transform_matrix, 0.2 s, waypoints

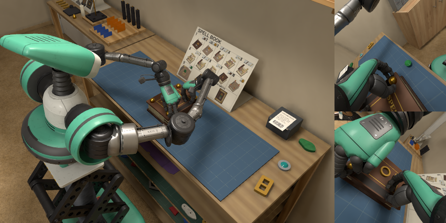R 590 -72 88, 0 0 -100, -8 100 0, 12, tips 15 33 124, 24 60 125, 7 61 125, -10 40 66, -21 39 59. L 458 -74 90, 0 1 -100, 13 99 1, 25, tips 14 -27 124, 23 -67 125, 4 -67 125, -10 -42 56, -22 -42 51. Base. Camera -193 -859 1081, 46 56 -70, 77 -63 0
right matrix: -0.997 -0.076 0.004 0.590 -0.076 0.997 0.004 -0.072 -0.004 0.003 -1.000 0.088; gripper: 0.012; thumb: 0.015 0.033 0.124; index: 0.024 0.060 0.125; middle: 0.007 0.061 0.125; ring: -0.010 0.040 0.066; little: -0.021 0.039 0.059
left matrix: -0.991 0.134 0.003 0.458 0.134 0.991 0.012 -0.074 -0.001 0.012 -1.000 0.090; gripper: 0.025; thumb: 0.014 -0.027 0.124; index: 0.023 -0.067 0.125; middle: 0.004 -0.067 0.125; ring: -0.010 -0.042 0.056; little: -0.022 -0.042 0.051
base: 0.000 0.000 0.000

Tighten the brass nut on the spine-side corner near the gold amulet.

right matrix: -0.997 -0.078 -0.002 0.589 -0.078 0.997 0.005 -0.072 0.002 0.005 -1.000 0.079; gripper: 0.015; thumb: 0.015 0.030 0.126; middle: 0.006 0.060 0.126
left matrix: -0.965 -0.261 -0.001 0.459 -0.261 0.965 0.011 -0.074 -0.002 0.011 -1.000 0.089; gripper: 0.026; thumb: 0.014 -0.025 0.124; index: 0.023 -0.066 0.125; ring: -0.010 -0.040 0.058; little: -0.022 -0.041 0.052
